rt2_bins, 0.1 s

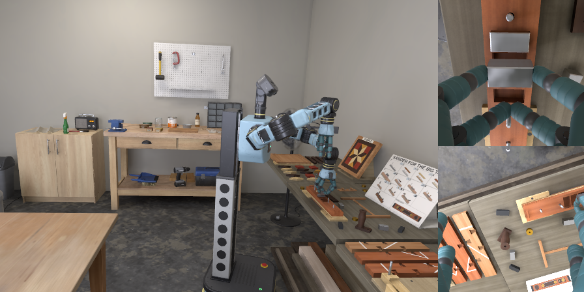R 386 -251 351, 0 0 -100, 0 100 0, 112, tips 19 -66 131, 19 66 131, -19 66 131, -19 -66 131. L 443 -36 82, -1 1 -100, 95 30 -1, 34, tips 19 24 131, 19 -26 131, -19 -6 126, -19 6 125. Base. Camera 216 -1718 660, -22 95 -21, 97 23 4

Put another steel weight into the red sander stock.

0 128 128 128 128 128 128 0 128 128 128 128 128 128 128 128 128 128 128 128 128 128 128 128 128 128 212 128 128 128 128 128 128 128 128 128 128 128 128 128 128 128
